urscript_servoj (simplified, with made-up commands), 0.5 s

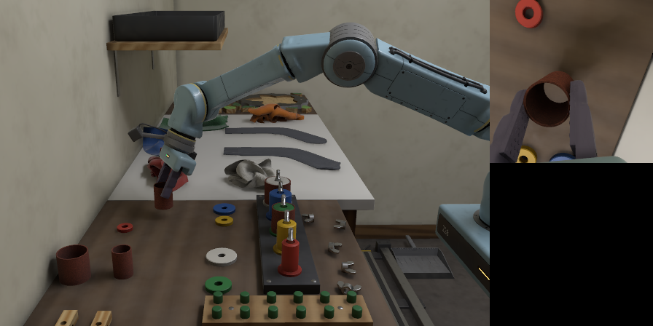R joints 0 60 -20 58 30 55 106, 806 -63 68, 41 19 -89, 43 -90 0, 37. Torso joints 467. Base. Camera 635 910 444, -1 -95 -32, -100 1 0
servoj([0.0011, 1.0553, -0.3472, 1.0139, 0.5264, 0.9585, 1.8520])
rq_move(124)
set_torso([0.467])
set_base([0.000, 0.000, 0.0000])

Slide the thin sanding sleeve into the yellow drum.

servoj([0.0025, 0.7781, -0.1565, 1.3375, 0.3862, 1.0817, 1.3561])
rq_move(158)
